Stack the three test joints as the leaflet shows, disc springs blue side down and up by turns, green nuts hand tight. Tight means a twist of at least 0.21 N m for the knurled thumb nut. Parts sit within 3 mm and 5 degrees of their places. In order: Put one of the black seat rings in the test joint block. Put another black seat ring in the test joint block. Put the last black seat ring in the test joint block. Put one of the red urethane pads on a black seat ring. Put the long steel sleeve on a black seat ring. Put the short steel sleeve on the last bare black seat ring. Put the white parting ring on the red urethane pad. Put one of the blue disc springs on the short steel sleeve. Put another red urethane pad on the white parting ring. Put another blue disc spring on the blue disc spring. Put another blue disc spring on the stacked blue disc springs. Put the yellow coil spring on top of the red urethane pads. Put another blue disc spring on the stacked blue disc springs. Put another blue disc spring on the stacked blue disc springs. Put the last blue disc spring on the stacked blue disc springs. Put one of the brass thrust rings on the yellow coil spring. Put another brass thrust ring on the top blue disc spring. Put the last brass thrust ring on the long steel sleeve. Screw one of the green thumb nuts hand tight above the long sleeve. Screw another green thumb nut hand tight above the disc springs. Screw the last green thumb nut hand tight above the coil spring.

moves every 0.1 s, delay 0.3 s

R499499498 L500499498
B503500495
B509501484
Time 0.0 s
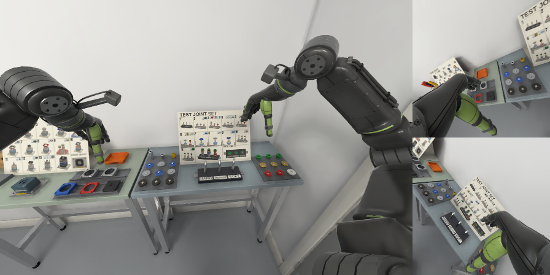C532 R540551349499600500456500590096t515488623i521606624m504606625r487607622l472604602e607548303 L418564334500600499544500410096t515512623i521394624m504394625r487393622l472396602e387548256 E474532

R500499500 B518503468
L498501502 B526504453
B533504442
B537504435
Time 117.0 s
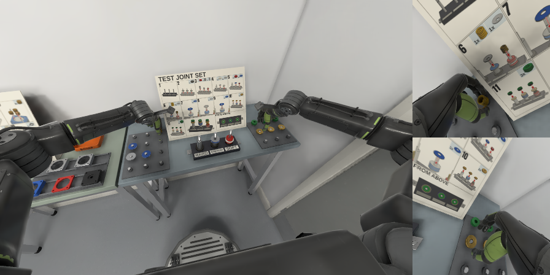C548 R569614371500600500502500600046t515516624i523577625m506578625r490540566l479539560e616556287 L438623372500600500526500403024t515473624i524434625m506434625r491460566l479461559e399559288 E490548

Lt500499500i499500500m500501500
Lt500494498i499502499m500502499l500500499
Lt501488496i499504498m499505497r500500497l500500497
Lt501485495i499507498m499506497l501500497
Lt501487496
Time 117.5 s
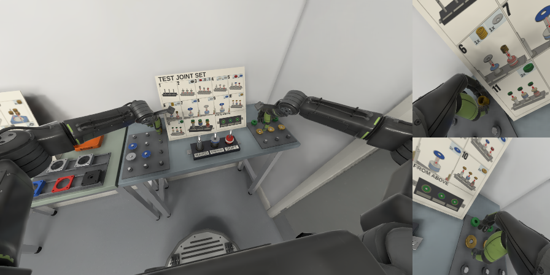C548 R569614371500600500502500600046t515516624i523577625m506578625r490540566l479539560e616556287 L438623372500600500526500403019t515470625i524437625m507437626r491460566l479461559e399559288 E490548

L499492499m500507498r500500497l501499498
L499481499i499507498l501499498
L500468497r500500497l500500498
L501456494t500488496r499500497l500500498
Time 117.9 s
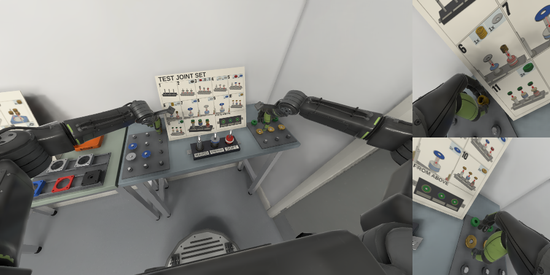C548 R569614371500600500502500600046t515516624i523577625m506578625r490540566l479539560e616556287 L439623372500600500526500403016t516468624i524437625m506437625r491460563l479461556e399558288 E490548

Re499501501 L503455483e491476494
L508463467500502500500r500499498l500499498e485479488
L514474456500505500500e483484485
L521483451500509500500
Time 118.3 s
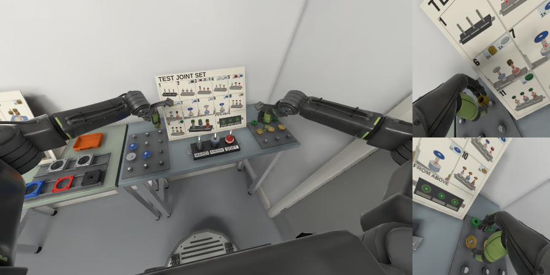C548 R569614371500600500502500600046t515516624i523577625m506578625r490540566l479539560e616557287 L439608370500600501526500403016t516468624i524438625m506438625r490460559l479460554e396551286 E490548

L531488459499512500500r499499498l500499499
L544492475499513500500
L553495489499513500500
L557497499499513500500r500498499l500499499e532496525
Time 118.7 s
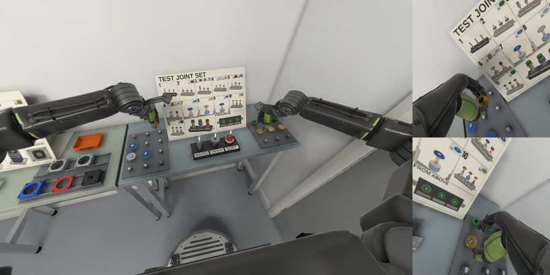C548 R569614372500600500502500600046t515516624i523577625m506578625r490540566l479539560e617557287 L447598352500600501516501401016t515468624i524438625m506438625r491459558l479459552e390546281 E490548

L557497504500513500500e536496525
L556496504500513500500e537499523
L555496503500513499500e539501521
L555496504501512499500e541501519
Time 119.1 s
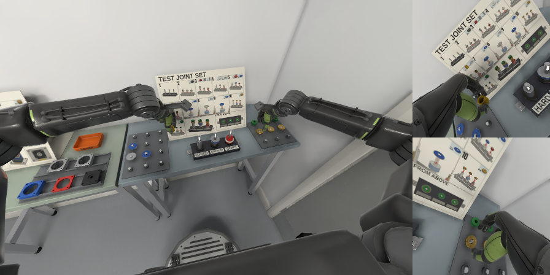C548 R569614372500600500502500600046t515516624i523577625m506578625r490540566l479539560e616557287 L469597349500600500497500400016t515468624i524438625m506438625r490458556l478458551e402544290 E490548

L555497505501512500500e544500517
L556497505500513500500e544502514
L556497505500511499500e548502512
L555497504501507499500e550502509
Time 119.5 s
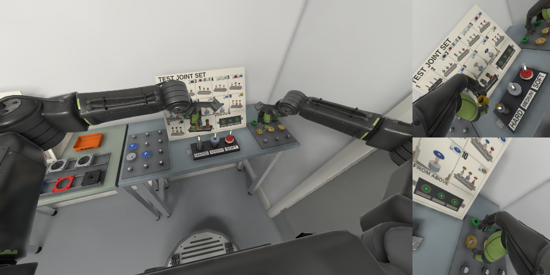C548 R569614371500600500502500600046t515516624i523577625m506578625r490540566l479539560e616557287 L494596351500600500478500402016t515468624i524438625m506438625r490457556l478458551e420544298 E490548

L547502503501504500500e545503505
L535511502
L520515502
L507511500
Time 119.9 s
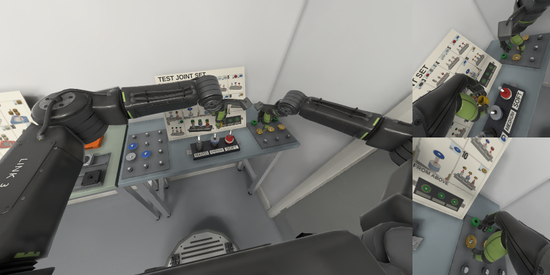C548 R568614371500600500502500600046t515516624i523577625m506578625r490540566l479539560e616557287 L518595353500600500465500406016t515468624i524438625m506438625r490457556l478458551e440545302 E490548

L500505499
L499501499501500499500
hold
hold
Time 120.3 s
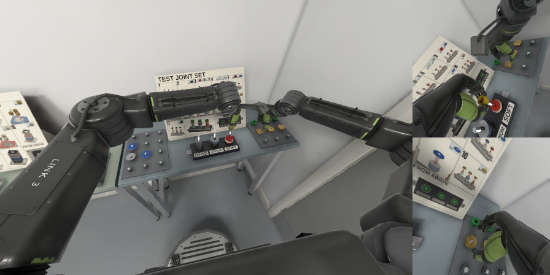C548 R568614371500600500502500600046t515516624i523577625m506578625r490540566l479539560e616557287 L526601354499600500464500407016t515468624i524438625m506438625r490457556l478458551e445548302 E490548

hold
hold
hold
hold
L498498499
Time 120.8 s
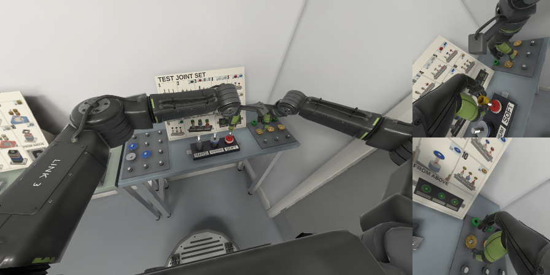C548 R568614371500600500502500600046t515516624i523577625m506578625r490540566l479539560e616557287 L526601355500600500464500407016t515468624i524438625m506438625r490457556l478458551e445549302 E490548

hold
L498499499
L499501499
L499503499
L499505499
L499513499e502513501
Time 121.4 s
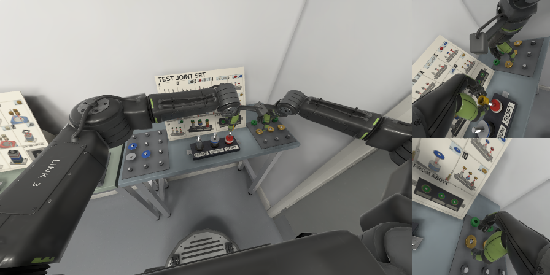C548 R568614371500600500502500600046t515516624i523577625m506578625r490540566l479539560e616557287 L525601355500600501464500407016t515468624i524438625m506438625r490457556l478458551e445549302 E490548

L499520499e503523500
L500524498
L500522499
L499514499t500489497m500507497
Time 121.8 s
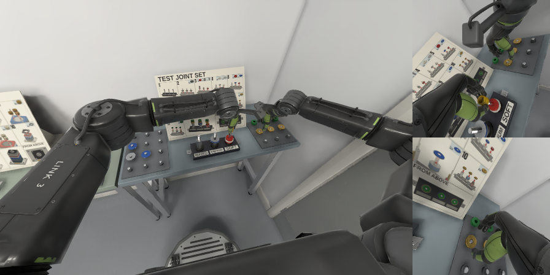C548 R568614371500600500502500600046t515516624i523577625m506578625r490540566l479539560e616557287 L525607355500600500464500407016t515468624i524438625m506438625r490457556l478458551e445554302 E490548

hold
L499499498
hold
L499499499t500491498i499505499m500505498
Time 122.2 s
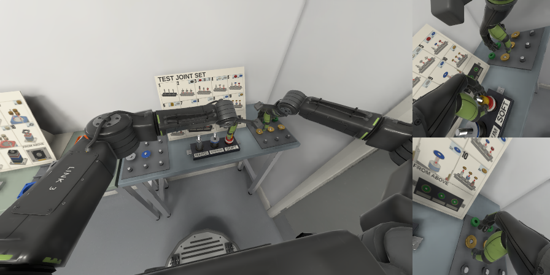C548 R568614371500600500502500600046t515516624i523577625m506578625r490540566l479539560e616557287 L525614355500600500464500407016t515469624i524438625m506438625r490457556l478458551e445558302 E490548

Lt500497499i500502499m500502499
L499500499t500501500i500499500m500499500
L499499499t500503500i500496500m500497500
L499496499t500504500i500494500m500495500
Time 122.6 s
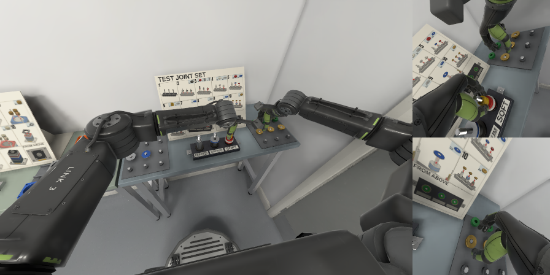C548 R568614371500600500502500600046t515516624i523577625m506578625r490540566l479539560e616557287 L525614355500600500464500407017t515470624i524438625m506438625r490457556l478458551e445559302 E490548

L499484499t500516500i500483500m500482500r500502504l500502503
L498471498t500514500i500486500m500485500r500501504l501503505
L493461497m500490500r500502507l501502506
L486459496i500497500
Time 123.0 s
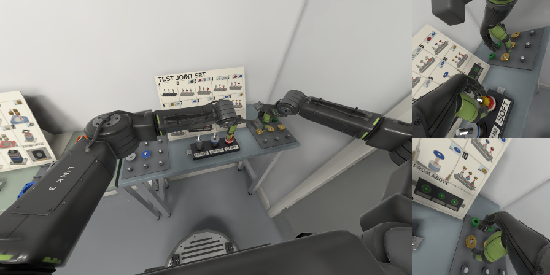C548 R568614371500600500502500600046t515516624i523577625m506578625r490540566l479539560e616557287 L525612355500600500464500407030t515476624i524431625m506431625r490458556l478458551e445557302 E490548

L469473494500497500500r500500504l500500504e474482499
L454491491500494500500r500500502l500500502
L446500489499491500500r500500502l500500502
L445501489499490500500
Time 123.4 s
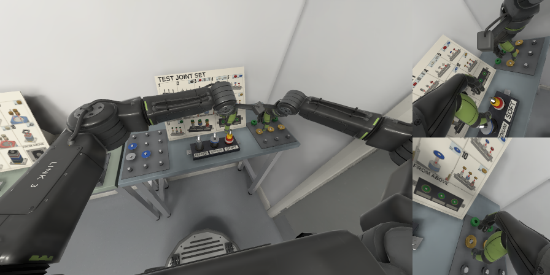C548 R568614371500600500502500600046t515516624i523577625m506578625r490540566l479539560e616557287 L519597354500600501466501406050t514486624i524421625m506421625r490459563l479460557e438549302 E490548

L446502489500489500500r500500502
L447502489500489500500e458499485
L447504489499489500500e460498483
L447505489499489500500
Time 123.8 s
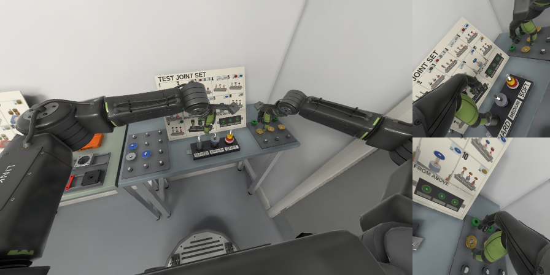C548 R568614371500600500502500600046t515516624i523577625m506578625r490540566l479539560e616557287 L496597349500600501480501402051t514486624i524421625m506421625r490459565l478460559e418550298 E490548

L447509489499488500500
L447512490500488501500
L448514490500489501500e468506476
L449514489499489500500e469505474
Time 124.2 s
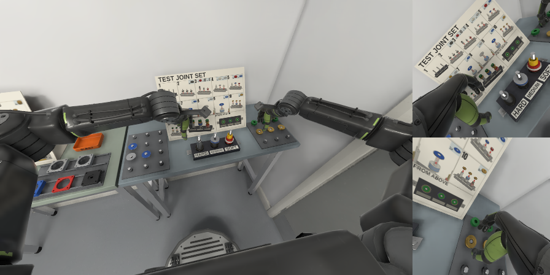C548 R569614371500600500502500600046t515516624i523577625m506578625r490540566l479539560e616557287 L473601345501600500497500400051t514486624i524421625m506421625r490459566l478460559e401551290 E490548

L449514489499489500500e470506472
L449515490500489500500e473508471
L450516491500491500500e475506470
L454518491500493500500
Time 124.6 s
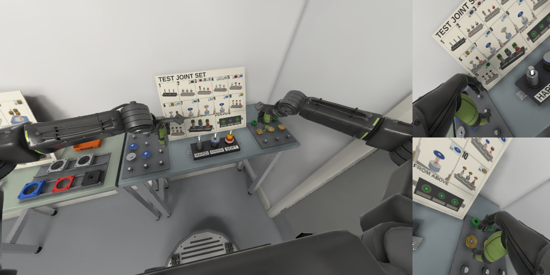C548 R569614372500600500502500600046t515516624i523577625m506578625r490540566l479539560e616557287 L451606341500600500514500401051t514486624i524421625m506421625r490459566l478460559e387553278 E490548

L468525492500496500500
L482528496
L492529498
L498525499
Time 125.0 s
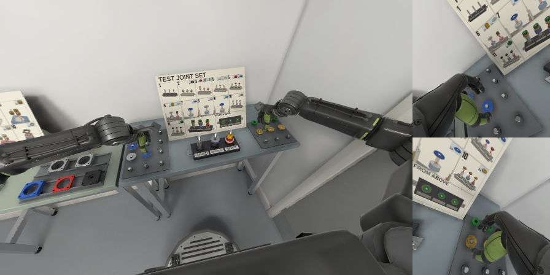C548 R569614372500600500502500600046t515516624i523577625m506578625r490540566l479539560e617557287 L433616338501600500524500403051t514486624i524421625m506421625r490459566l478460559e378557267 E490548

L500517499
L500508500
L500502499
L500500499
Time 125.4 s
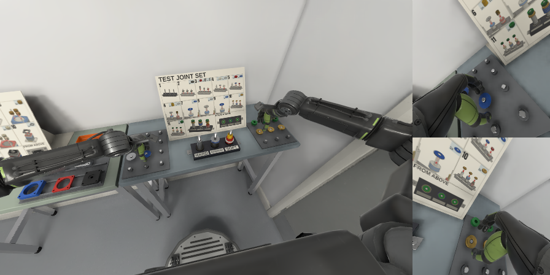C548 R569614372500600500502500600046t515516624i523577625m506578625r490540566l479539560e616557287 L431627337500600500524500403051t514486624i524421625m506421625r490459566l478460559e378563265 E490548

Lt501499500
hold
hold
hold
hold
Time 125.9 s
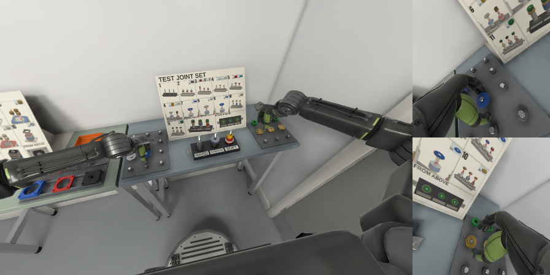C548 R569614372500600500502500600046t515516624i523577625m506578625r490540566l479539560e616557287 L431627338500600500524500403051t515486624i524421625m506421625r490459566l478460559e378563266 E490548

hold
Lt500495500i500505500m500505500
hold
Lt500495500i500505500
Lt500495500i500505500m500505500
hold
Lt500496500i500499500m500499500
Lt500496500
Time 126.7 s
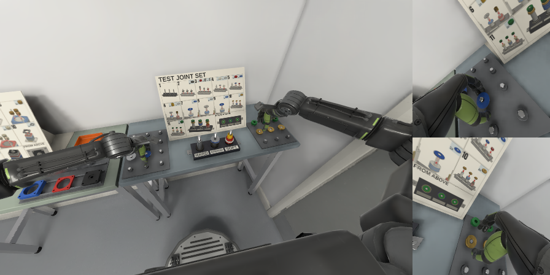C548 R569614372500600500502500600046t515516624i523577625m506578625r490540566l479539560e616557287 L431627338500600500524500403042t515483624i524426625m506425625r490459566l478460559e378563266 E490548

L500500498t500496500
Lt500495500
Lt500495500
Lt500495500
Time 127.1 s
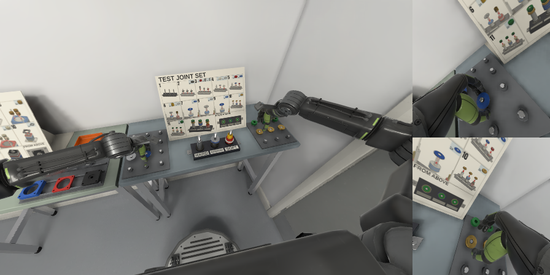C548 R569614372500600500502500600046t515516624i523577625m506578625r490540566l479539560e616557287 L431627338500600500524500403040t515479624i524425625m506424625r490459566l478460559e378563266 E490548

Lt500495500
Lt500495500
Lt500495500
Lt500497500
Lt501496499i500502500m500502500r500500499
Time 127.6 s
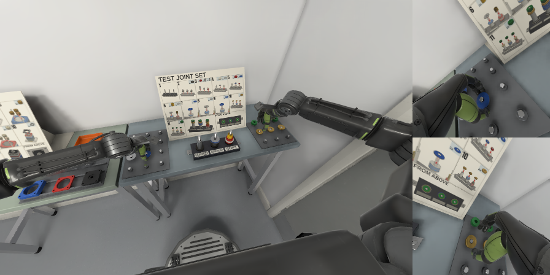C548 R569614372500600500502500600046t515516624i523577625m506578625r490540566l479539560e616557287 L431627338500600500524500403036t515476625i524425625m506424625r490459566l478460559e378563266 E490548

L499495500r500500498l501500498e501496502
L499485499r500500497e499489501
L500470499t500497499m500502499
L500458499r500500498l500500499
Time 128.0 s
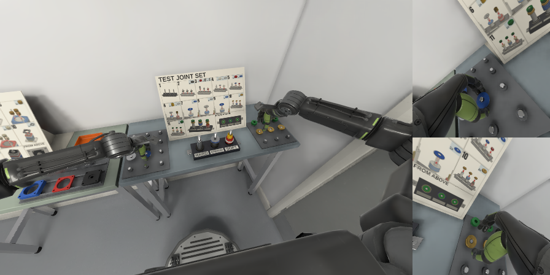C548 R569614372500600500502500600046t515516624i523577625m506578625r490540566l479539560e616557287 L431627338500600500524500403035t515474625i524425625m506424625r490459566l479460559e378562266 E490548

L508455500500501501500l500500499
L522460503500504501500m500502500
L537470506500508500500
L546482507500511500500e521491529
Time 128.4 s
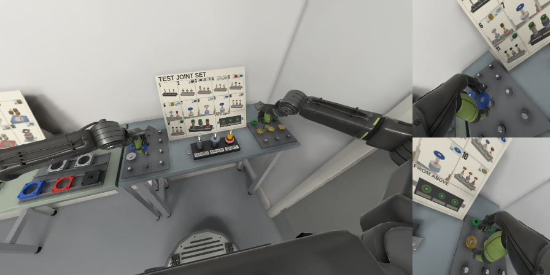C548 R569614372500600500502500600046t515516624i523577625m506578625r490540566l479539560e617557287 L432611338500600501524501403035t515475624i524425625m506425625r490459563l479460557e377555266 E490548

L551489507500513500500e526494530
L552492507500514500500e530495531
L552493507500514500500e531498529
L552493508500513499500e532498527
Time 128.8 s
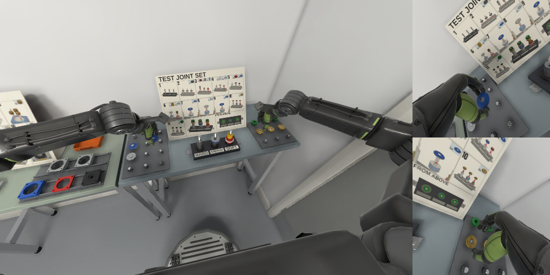C548 R569614372500600500502500600046t515516624i523577625m506578625r490540566l479539560e616557287 L451602341500600500509500400035t515475624i524425625m506425625r490460563l479460557e386551277 E490548

L552493507500513499500e534497525
L552492507501513500500e535495523
L551493507501514500500
L551492508501514499500
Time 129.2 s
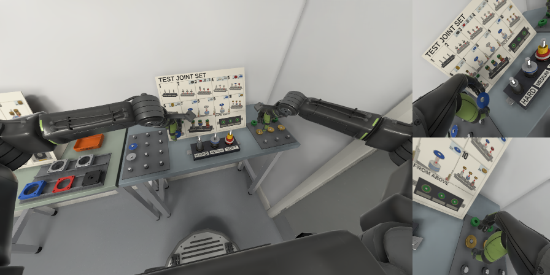C548 R569614372500600500502500600046t515516624i523577625m506578625r490540566l479539560e616557287 L474600344500600500488500401035t515475624i524425625m506425625r490460563l479460557e400550289 E490548

L550495507500512499500
L549498507500509500500
L540505505501505500500e535503511
L524515502501502499500e521508506
